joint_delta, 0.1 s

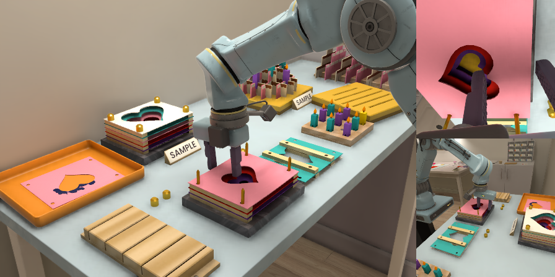R joints 10 39 -3 79 -23 81 -124, 614 -118 859, -12 0 -99, 99 -2 -12, 49. Torso joints 366. Base. Camera 172 467 1264, 59 -69 -42, -76 -65 -2

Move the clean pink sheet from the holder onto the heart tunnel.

R501496500501499503499508 B500500500
